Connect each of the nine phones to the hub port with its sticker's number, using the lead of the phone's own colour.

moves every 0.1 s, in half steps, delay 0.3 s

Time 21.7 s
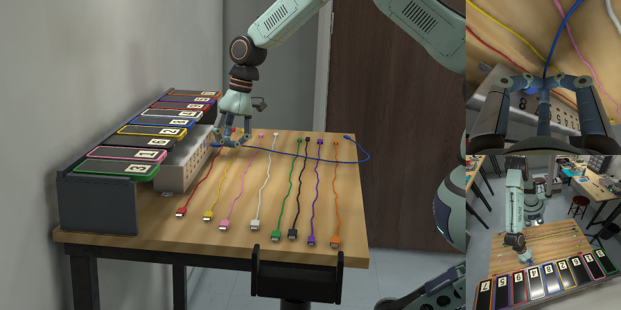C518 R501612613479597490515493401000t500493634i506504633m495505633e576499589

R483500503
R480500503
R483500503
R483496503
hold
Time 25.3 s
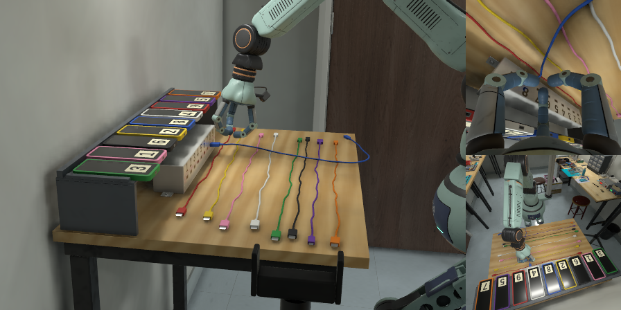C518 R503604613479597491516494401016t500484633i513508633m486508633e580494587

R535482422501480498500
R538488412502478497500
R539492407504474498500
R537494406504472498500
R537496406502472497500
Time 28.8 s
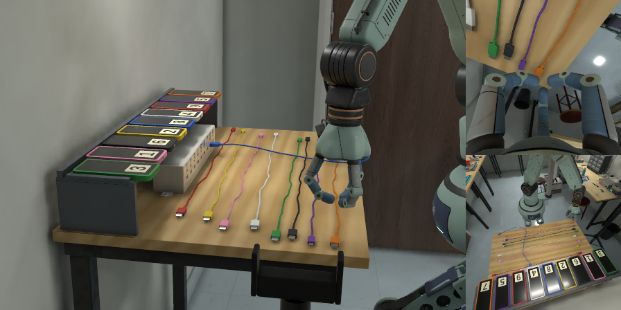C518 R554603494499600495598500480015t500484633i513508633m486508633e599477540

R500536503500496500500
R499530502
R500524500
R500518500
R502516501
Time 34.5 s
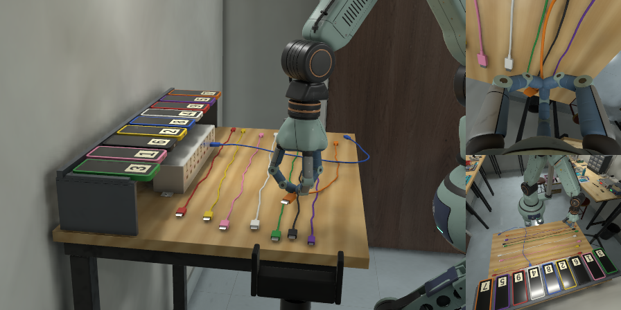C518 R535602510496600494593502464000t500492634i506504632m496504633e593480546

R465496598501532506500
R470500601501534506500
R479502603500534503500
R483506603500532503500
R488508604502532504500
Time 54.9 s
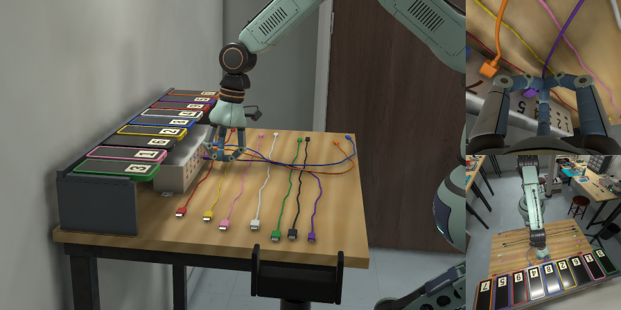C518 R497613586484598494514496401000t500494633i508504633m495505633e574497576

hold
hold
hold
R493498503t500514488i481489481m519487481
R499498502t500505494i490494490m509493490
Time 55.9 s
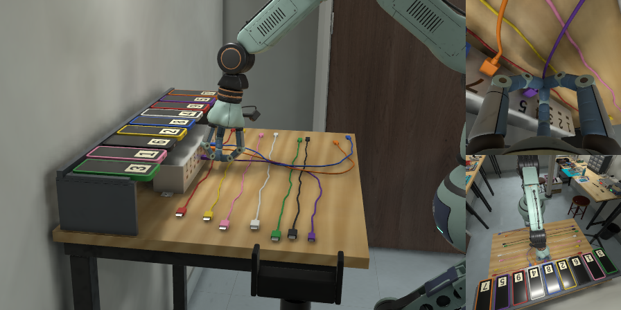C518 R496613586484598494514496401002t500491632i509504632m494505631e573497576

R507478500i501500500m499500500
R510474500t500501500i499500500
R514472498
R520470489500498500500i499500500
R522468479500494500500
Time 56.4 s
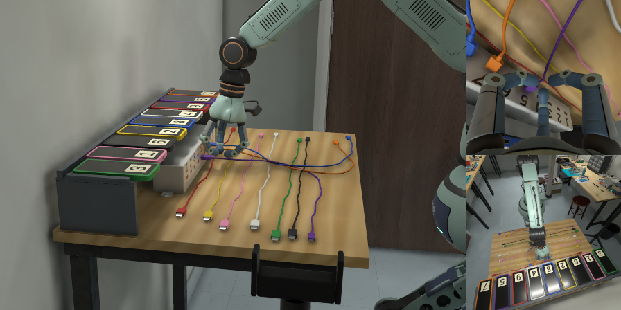C518 R497609587483598494514496401017t500484632i514508633m486508632e575495575

R527470462501486498500
R532472444502478497500
R532478430502470497500
R530484419503466500500
R529488418503466500500
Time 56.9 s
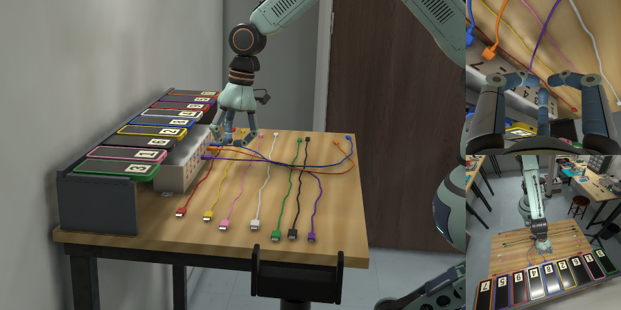C518 R503600580484599494521497402016t500485632i513508633m486508632e582488572

R530492419502464497500
R530494423502464497500
R528496422502464497500
R526496425502466497500
R527498426502466497500
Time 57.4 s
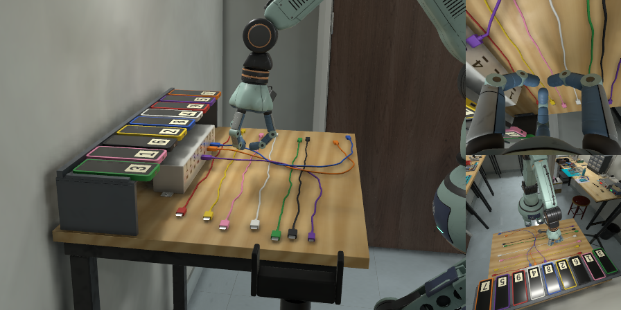C518 R512597558488599492552499414015t500485632i513508633m486508632e588482564

R529498425501466498500
R527498424501464498500
R527498424502464497500
R527498424502466497500
R529496420503466500500
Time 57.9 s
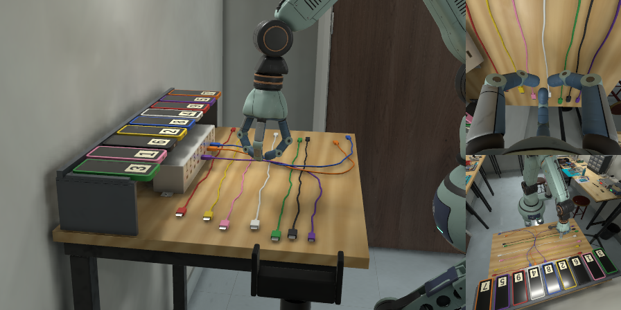C518 R520596537493599492577501436015t500485632i513508633m486508632e591479557

R529494420503466500500
R528494422502468497500
R527496426502470497500
R523500436501476498500
R520504448501482498500
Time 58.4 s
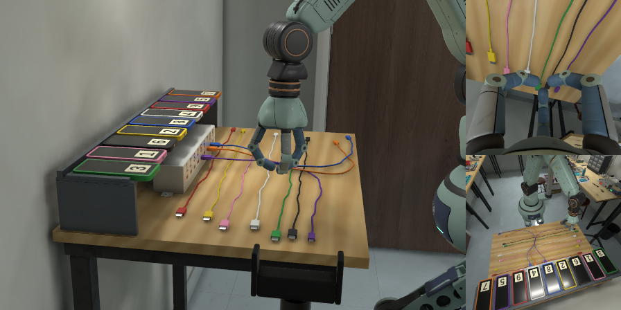C518 R528595516497600494594501465015t500485632i513508633m486508632e593479550

R515512462498488499500
R510518473498492499500
R505514486
R502506494
hold
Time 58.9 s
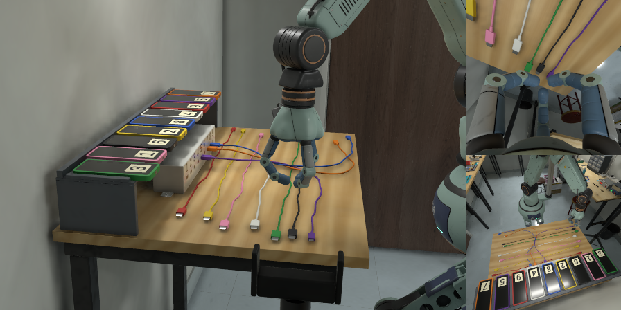C518 R534596501499600494598500483015t500485632i513508633m486508632e593480543

hold
R501518506
R504536512
R504548512
R505552511500498500500
R505550511
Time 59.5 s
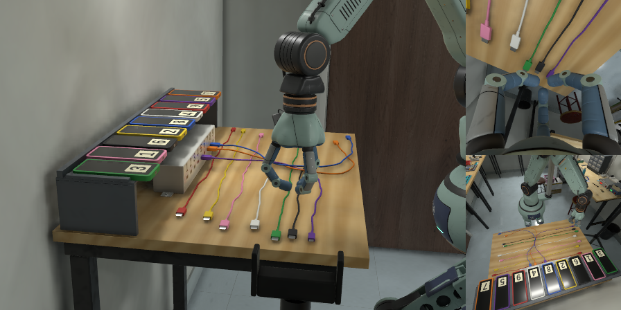C518 R535599500500600494599500484015t500485632i513508633m486508632e591482542

R503542507
R502536504
R502530501
R500524500
R500518500
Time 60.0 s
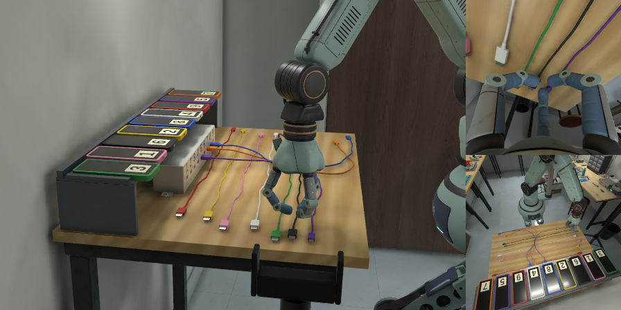C518 R536612503500600494599499484015t500485632i513508633m486508632e586486540

R500516500
R500512500
R500508500
hold
hold
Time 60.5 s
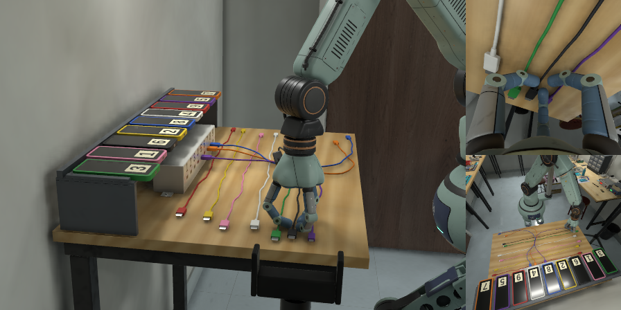C518 R536618503500600494599499484015t500485632i513508633m486508632e583489538

Rt500504501i497498502m504498501
Ri497498501
Rt500504501i497498501m504498500
Rt500504501i497497501m505498500
Rt500504501i497498501m504497500
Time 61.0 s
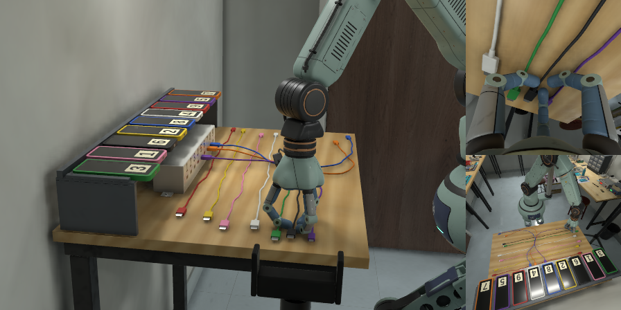C518 R536619503500600494599500484014t500486632i512508632m487507632e582489538

R500504500t500504500i497497501m504497500
Rt500505500i496497500m505497500
Rt500500499i500499499m505496499
Rt500500499i500499499m505496499
Rt500505497i494496496m506496495
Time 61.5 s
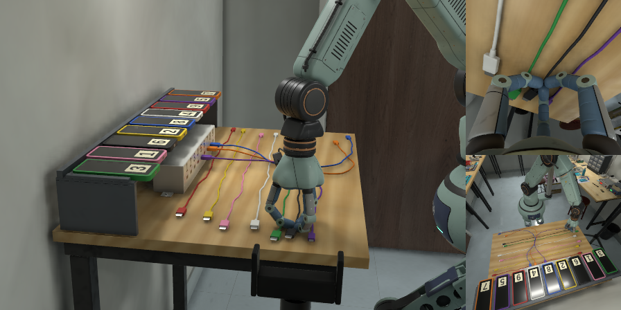C518 R536619503499600494599500484003t500491633i509506633m492505633e583489538

Rt500512492i486492489m513492488
Rt500517487i480488482m519488480
Rt500518486i479488480m521487478
Rt500517487
Rm520487479
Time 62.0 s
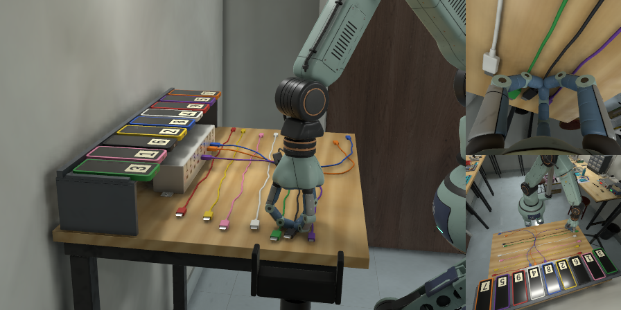C518 R536619503500600494599500484001t500491633i508505632m494505633e583489538

hold
hold
hold
R500498500
R500492500
R500484500
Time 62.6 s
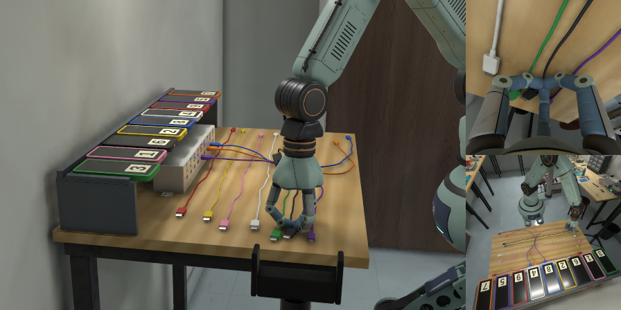C518 R536619503499600494599500484000t500493632i507504632m495505632e582489538

R500478500
R500474500
R501472498
R501480498
hold
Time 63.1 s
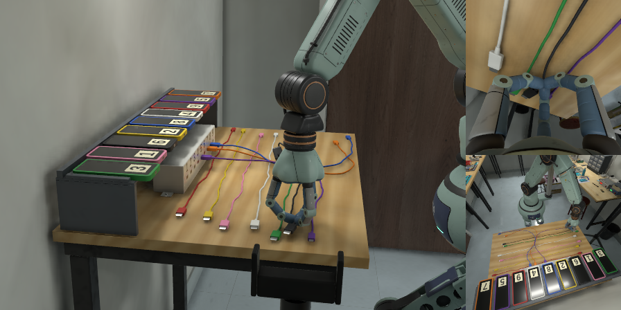C518 R536615503500600494599500484000t500493632i507504632m495505633e584488539

hold
hold
hold
R497500500
R489490502
R479480505500502500500
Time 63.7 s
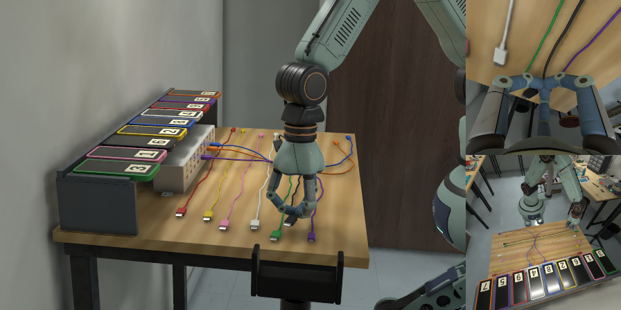C518 R536612503500600494599499484000t500493632i507504632m495505633e586486540

R472474512500506500500
R466472520500512500500
R459470537502518501500
R455470557502524501500
R453472577503530500500
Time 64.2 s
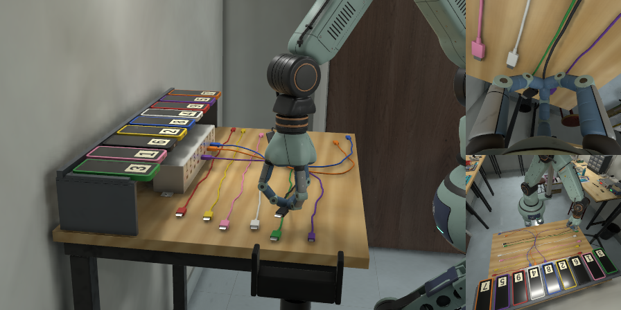C518 R531607505500600494598499481000t500493632i507504632m495505633e586486541

R457480589503532500500
R461486597503534500500
R467490599503536500500
R473494601503538500500
R481498604503538500500
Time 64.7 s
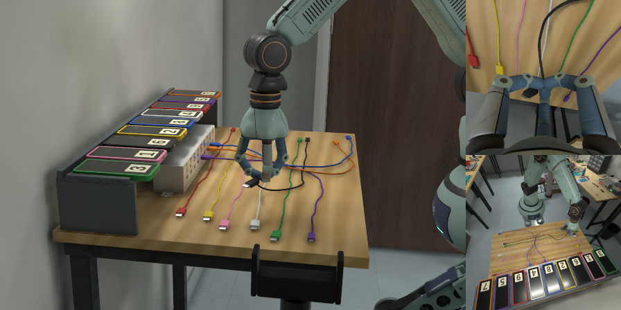C518 R519601524498600496590500456000t500493632i507504632m495505633e585485549

R488502604503536500500
R494504606503536500500
R498508604503534500500
R501510606504532501500
R501512606504530501500
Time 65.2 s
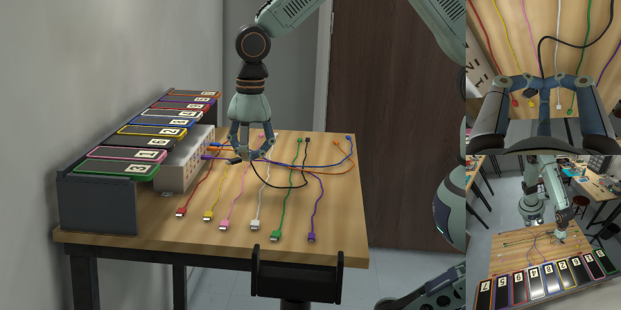C518 R513600553499600498569500428000t500493632i507504632m495505632e584485559

R502512604503526500500
R498514599501516498500
R493516593
R486518578502502501500
R479520561
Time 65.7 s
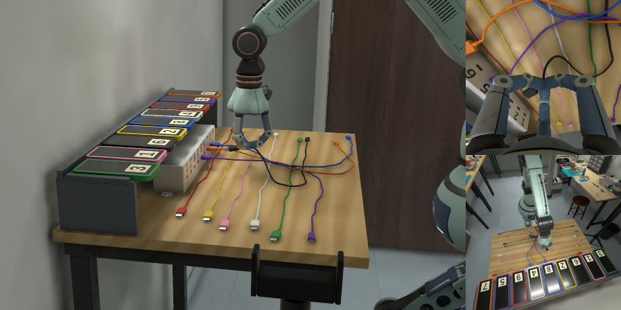C518 R513603582499600500547501412000t500493632i507504632m495505632e582487570

R473522542
R470520525
R475518512
R479514505
R487508501
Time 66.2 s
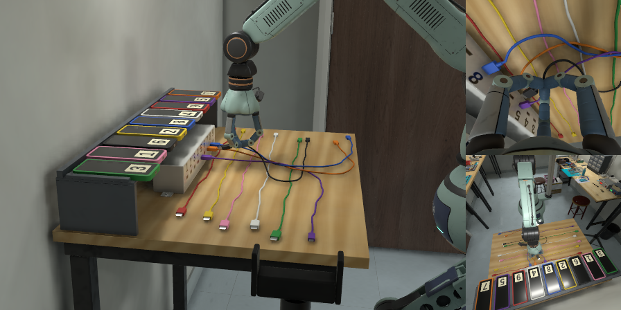C518 R507608599499600500545501411000t500493632i507504632m495505632e577494578

hold
hold
hold
R492502497503496502500
R483504496504494505500
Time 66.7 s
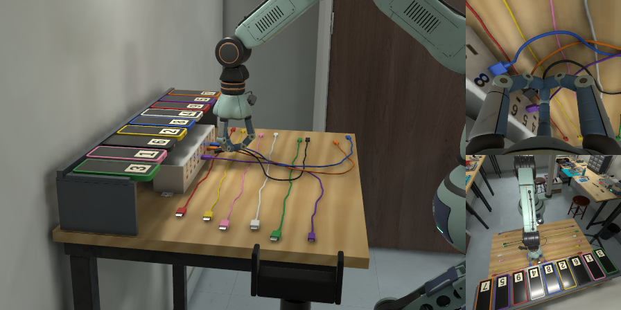C518 R504611600499600501545501411000t500493632i507504632m495505632e573498579

R483502496
R490500500502500501500
R493500503
R493500503
R492500501
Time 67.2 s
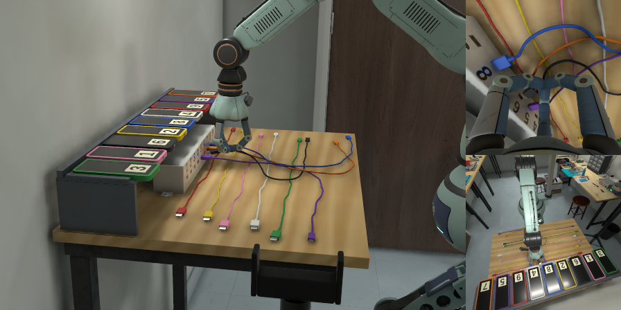C518 R501611599496600503548504412000t500493632i507504632m495505632e572499579

hold
R498502496500510503500
R499502492500518507500
R498502489501522508500
R497502490501522508500
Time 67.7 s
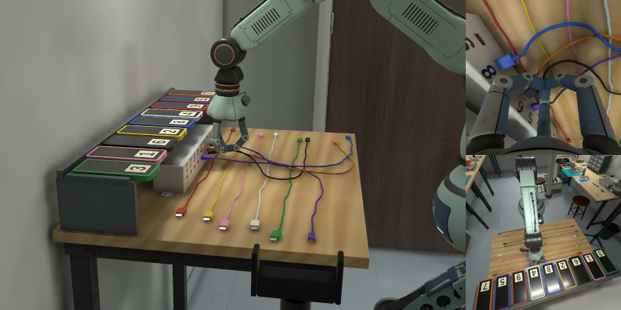C518 R499611600496600503546505412000t500493632i507504632m495505632e571500579

R495506489499524509500
R494506488499524509500
R494504488500522507500
R493502490500520507500
R492502494501514506500
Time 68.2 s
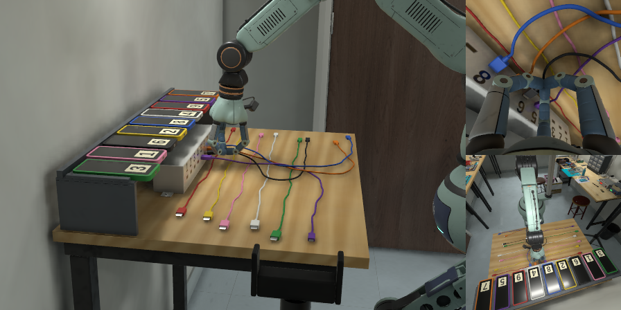C518 R499612597489599504526507404000t500493632i507504632m495505632e573498577

R494500498
hold
hold
hold
R490500503
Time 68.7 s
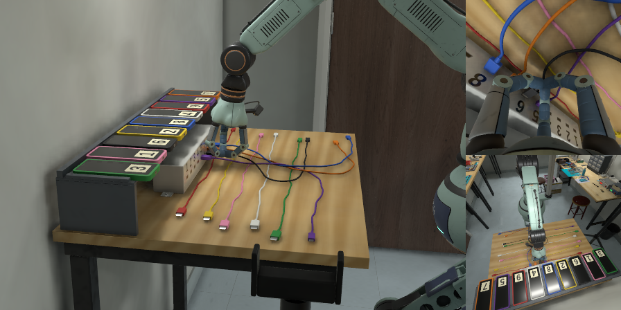C518 R498613595486599506513508401000t500493632i507504632m495506632e574497576

R488500504
R485498504
R482498505
R480498503
R483500503
R483500503
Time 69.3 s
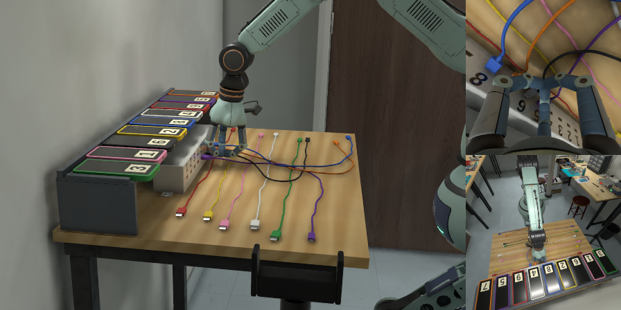C518 R497612596486599506513508401000t500493632i507505632m495506632e573497576

hold
hold
hold
R493500503i480488481m519486480
R499500502t500510491i485491487m513489486
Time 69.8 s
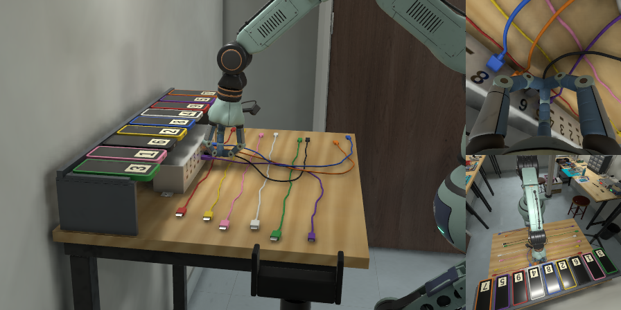C518 R497612596486599506513508401000t500494632i507505632m496506632e573498576

R502500501t500500497i497497496m501496495
R502500501t500492500i505502500m492501500
R502496501t500491500i507504501m491502500
R503492500t500492501m490503501
R506486499t500497501m495502501
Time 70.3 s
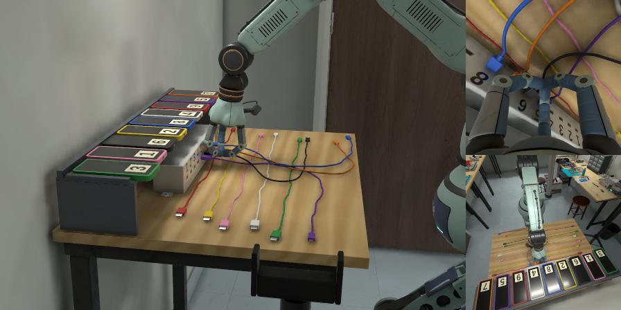C518 R497613596485599506513508401000t500492632i508504632m495506632e573497576

R507480497i501501500
R510474497t500501500m501500500
R513470495m501500500
R518470485500496500500
R521468473498492499500
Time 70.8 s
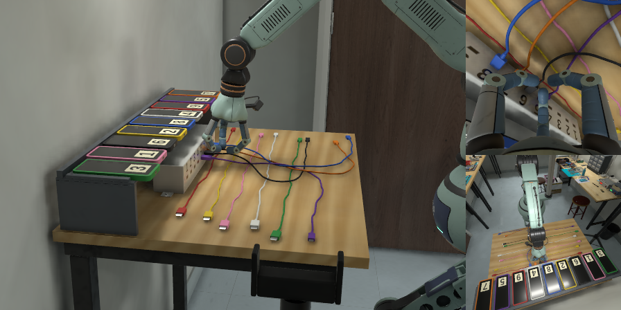C518 R498609595485599506513508401016t500484633i514508633m486508632e575495576

R525470451500486497500
R527472431501480496500
R526478415500474497500
R524484404498468496500
R524490400499464494500
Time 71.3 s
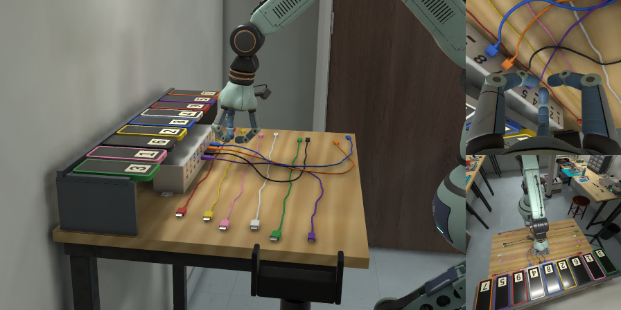C518 R504600587486599505522508403015t500485633i514508633m487508632e582488572

R525494398499464494500
R525494398498464496500
R524494400498464496500
R524496400498462496500
R523498401498462496500
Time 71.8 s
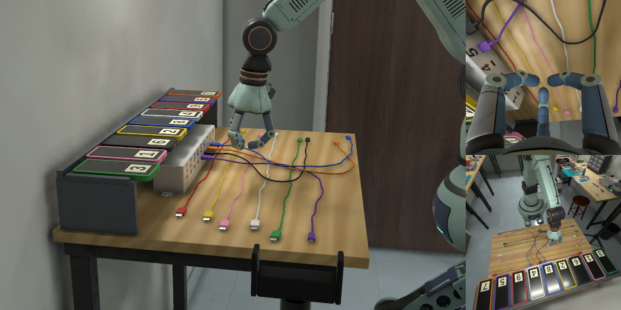C518 R511597560489599501551507414015t500485633i514508633m487508632e588482563

R523498401499464494500
R523496401499464494500
R524496400498464496500
R523496401498466496500
R523496406498470496500
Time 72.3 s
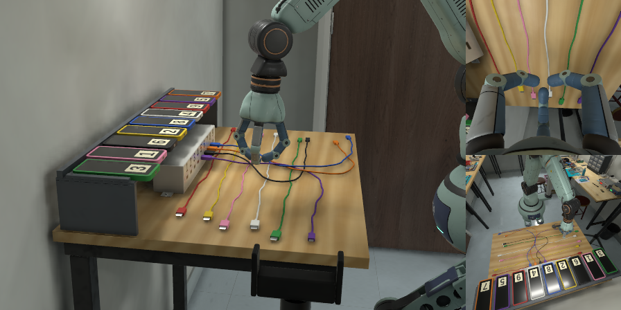C518 R519596532493600498578504438015t500485633i514508633m487508632e590481554

R520496416498474496500
R516498428498478496500
R514502442498484499500
R512512455498490499500
R508520469498494499500
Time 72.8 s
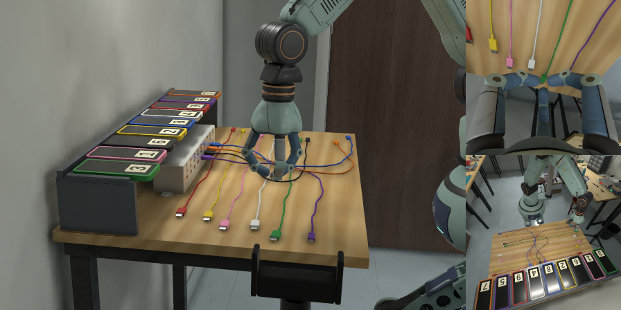C518 R525595507497600496593501463015t500485633i514508633m487508632e590482545

R503514482
hold
hold
hold
hold
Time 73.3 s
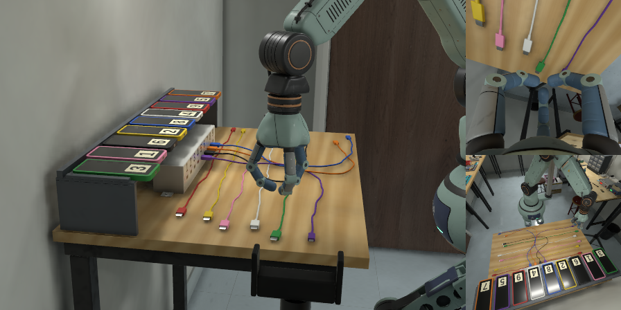C518 R527597498498600495595500470015t500485633i514508633m487508632e588485540

R501518506500498500500
R505538511500496500500
R505550511500496500500
R506552509500496500500
R504550508
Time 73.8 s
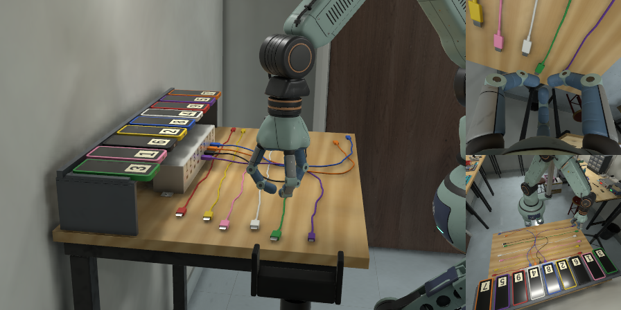C518 R528600498499600495596500470015t500485633i514508633m487508632e587485540

R503542507500498500500
R502536504
R502530501
R500526500
R500520500
